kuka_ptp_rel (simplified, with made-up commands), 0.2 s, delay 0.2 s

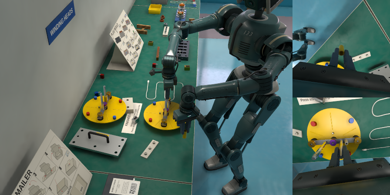R joints 89 0 -97 56 -88 84 -101, 542 30 146, 0 0 -100, -38 -93 0, 11. L joints 95 39 -108 65 -81 79 -64, 579 304 146, 0 1 -100, 100 3 0, 16. Torso joints 421. Base. Camera 1132 1223 1135, -29 -74 -60, -93 37 0

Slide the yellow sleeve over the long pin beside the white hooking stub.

R: PTP_REL {A1 0.05, A2 0.39, A3 -0.05, A4 0.64, A5 0.02, A6 -0.41, A7 24.19}
R: GRIP(0.0)
L: GRIP(12.8)
